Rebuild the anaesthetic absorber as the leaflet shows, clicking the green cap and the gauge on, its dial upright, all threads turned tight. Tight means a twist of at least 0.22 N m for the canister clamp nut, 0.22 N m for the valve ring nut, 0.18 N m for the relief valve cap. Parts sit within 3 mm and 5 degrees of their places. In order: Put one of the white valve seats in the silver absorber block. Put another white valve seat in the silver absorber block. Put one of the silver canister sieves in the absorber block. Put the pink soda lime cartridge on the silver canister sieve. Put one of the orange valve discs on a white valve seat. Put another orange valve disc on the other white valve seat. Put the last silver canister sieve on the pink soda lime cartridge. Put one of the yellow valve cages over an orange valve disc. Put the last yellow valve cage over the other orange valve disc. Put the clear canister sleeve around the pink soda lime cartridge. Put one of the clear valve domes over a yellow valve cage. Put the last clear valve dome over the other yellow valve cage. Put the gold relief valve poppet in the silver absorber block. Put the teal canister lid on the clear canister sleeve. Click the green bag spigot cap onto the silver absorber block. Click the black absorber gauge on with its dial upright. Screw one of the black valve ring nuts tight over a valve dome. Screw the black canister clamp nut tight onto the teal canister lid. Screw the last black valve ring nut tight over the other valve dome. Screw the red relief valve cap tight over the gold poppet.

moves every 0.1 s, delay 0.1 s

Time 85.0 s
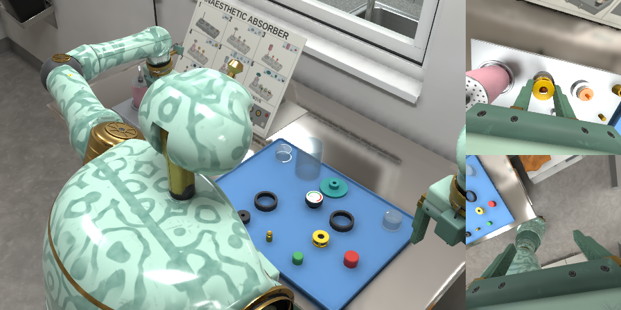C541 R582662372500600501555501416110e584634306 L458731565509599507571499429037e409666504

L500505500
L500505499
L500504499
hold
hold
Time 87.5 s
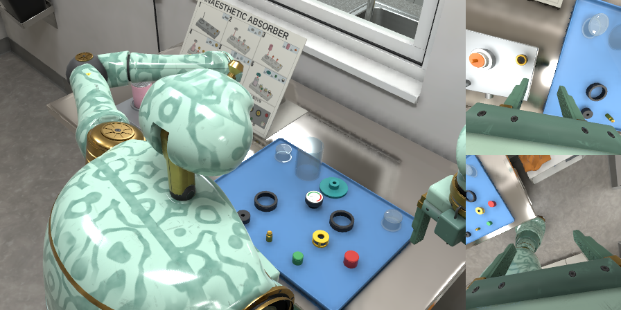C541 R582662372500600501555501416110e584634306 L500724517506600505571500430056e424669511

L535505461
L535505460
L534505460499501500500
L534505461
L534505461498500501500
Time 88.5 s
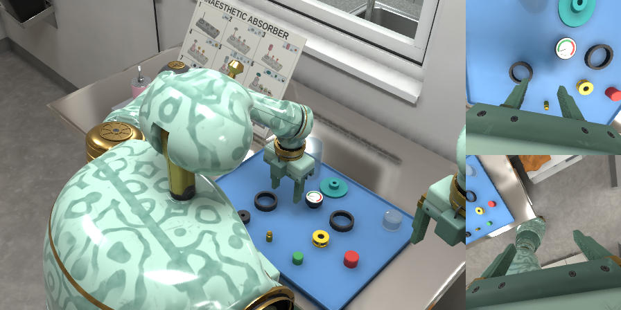C541 R582662372500600501555501416110e584634306 L539730474502600502571500430056e475675511

L534509462
L531511465499500500500
L525513471
L515512481
L507509491
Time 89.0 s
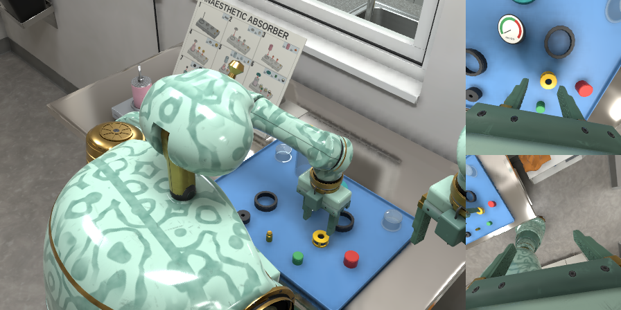C541 R582662372500600501555501416110e584634306 L554736456501600501571500430056e495679500

L502505498
L500502500499500500500
hold
hold
hold
hold
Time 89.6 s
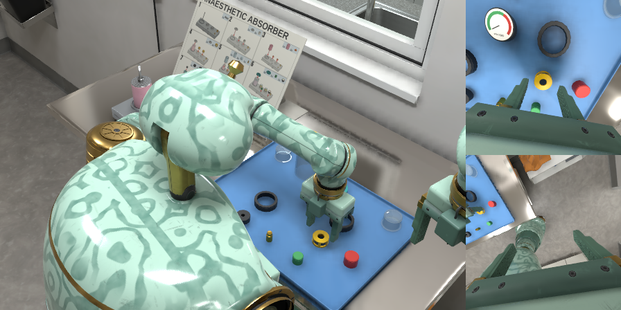C541 R582662372500600501555501416110e584634306 L554738456501600500571499430056e495680499

hold
L499500501
hold
L500499500
hold
L500500500
L500508500
L500516500
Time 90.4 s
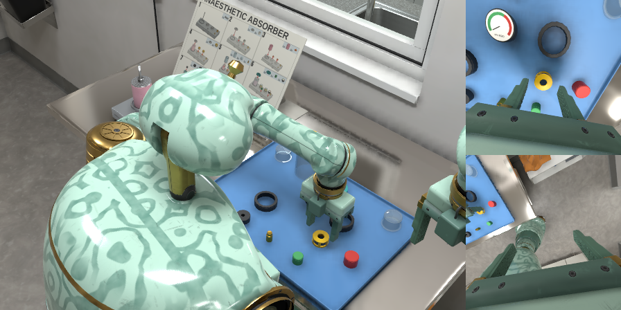C541 R582662372500600501555501416110e584634306 L554738456501600500571499430056e495681499

L500518499
L500516499
L500510500
hold
L499500500
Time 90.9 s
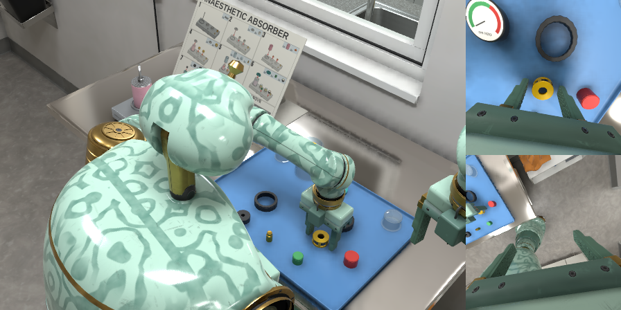C541 R582662372500600501555501416110e584634306 L555746456501600499571499430056e495685498

L499499500500500499469
hold
hold
hold
hold
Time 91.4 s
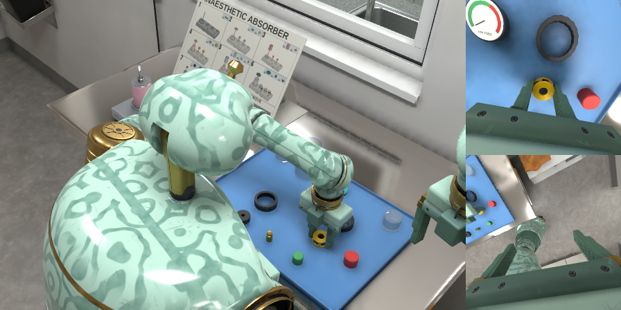C541 R582662372500600501555501416110e584634306 L554746456501600499571499430037e494685498

hold
L496489504
L491479510e491489509
L481476521e479487517
L471477532e467486523
L466481538
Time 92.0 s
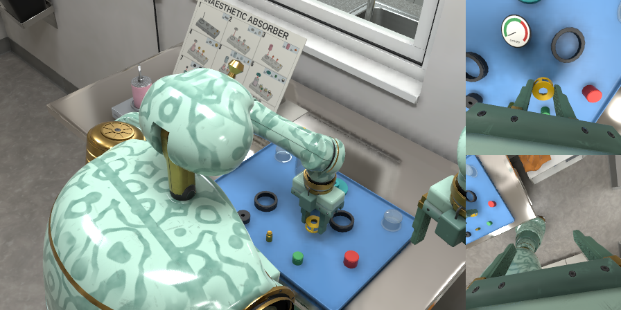C541 R582662372500600501555501416110e584634306 L547736465502600500571498430037e485680506

L464486540
L464489541
L464491541
L464492541
L463492541
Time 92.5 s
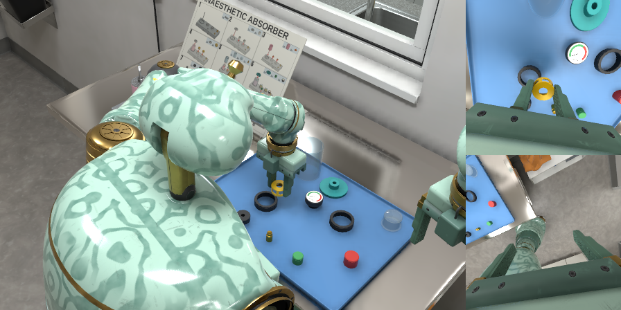C541 R582662372500600501555501416110e584634306 L527730488502600500571498430037e458675515

L463493541
L463493541
L464492542
L464493542
L464493541
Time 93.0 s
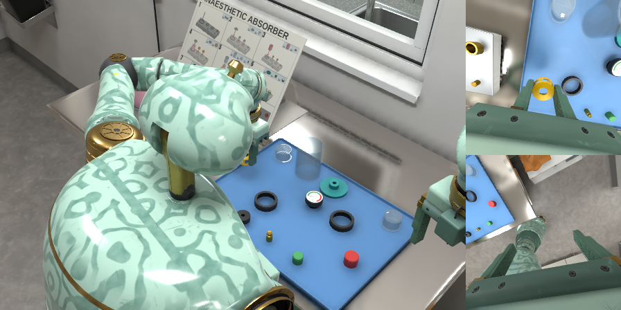C541 R582662372500600501555501416110e584634306 L507726511502600499571498430037e433671514

L464492540
L464492540
L464493541
L464495541
L464496540
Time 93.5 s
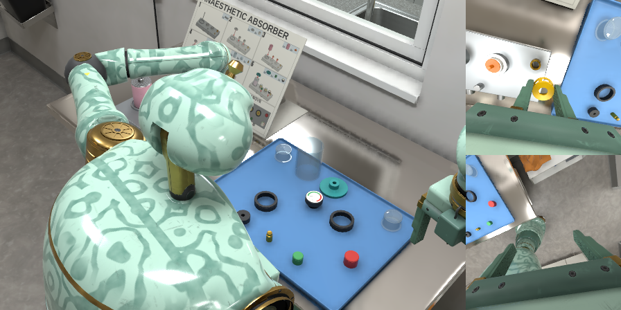C541 R582662372500600501555501416110e584634306 L488723533502600499571498429037e418667509

L465499540
L468503537
L478511525
L489517512
L497513504
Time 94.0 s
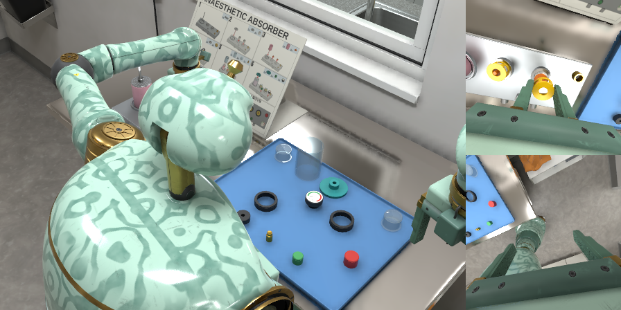C541 R582662372500600501555501416110e584634306 L474727549502600499571498430037e413667507

L500504501501501500500
hold
L500499499
hold
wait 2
L501500499
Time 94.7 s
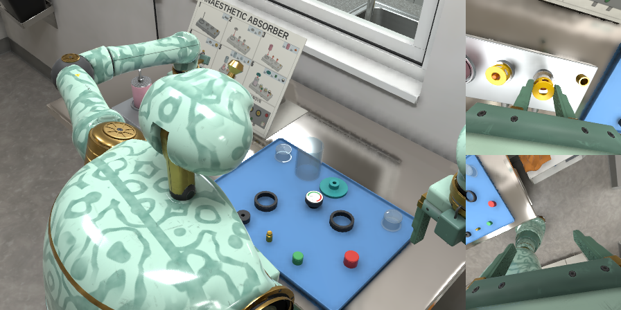C541 R582662372500600501555501416110e584634306 L474728549502600500570499429037e413667507

hold
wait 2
L499500499
L499502499
L499504500
L499505500
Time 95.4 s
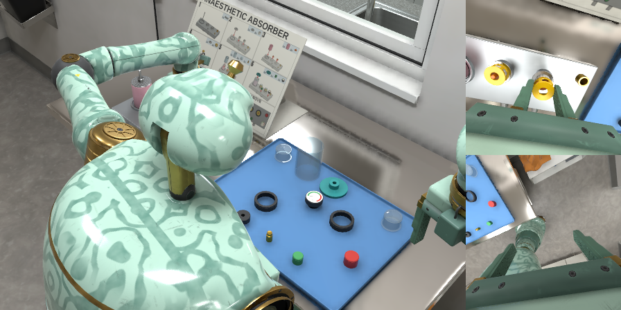C541 R582662372500600501555501416110e584634306 L474729549502600500570499429037e414667507

L500505500
L500505500
L500505499
L500505499
L500505500
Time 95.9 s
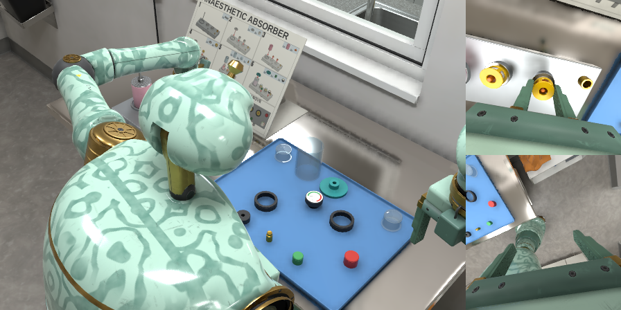C541 R582662372500600501555501416110e584634306 L474732549502600500571499429037e414668507

L499504500
L499502500
hold
hold
L500501500500500500515
hold
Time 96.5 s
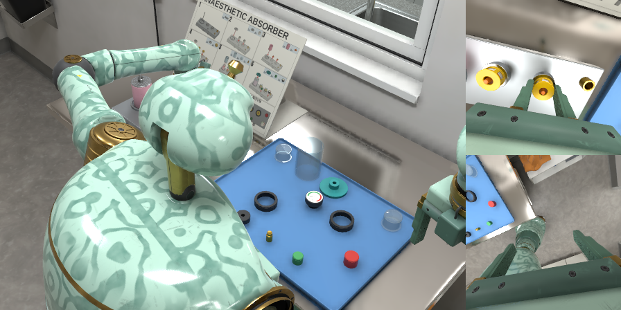C541 R582662372500600501555501416110e584634306 L474733549502600500570499429037e414668507

hold
hold
L500495499
L500485500
L503474499
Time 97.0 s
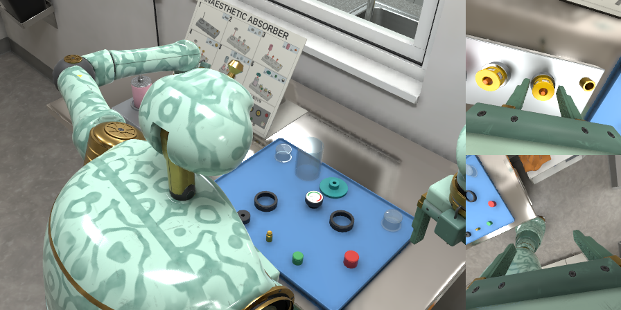C541 R582662372500600501555501416110e584634306 L474732549502600500571499429052e414668507

L511467494
L522467490500500500534
L535477485
L545488481
L548494480
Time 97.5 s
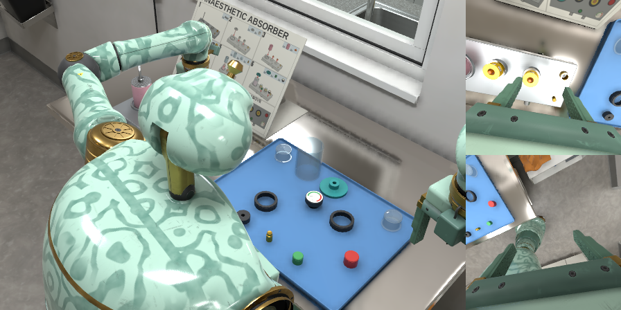C541 R582662372500600501555501416110e584634306 L486717544502600500570499429086e422668511

L548495479e536500511
L547496479
L548496479500500500500
L548497479
L548498480
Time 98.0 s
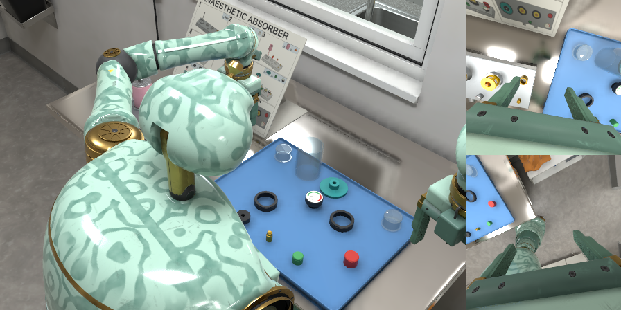C541 R582662372500600501555501416110e584634306 L513715532501600500571499429086e444668515

L547498480
L547498479
L548499479
L547501480
L543504481
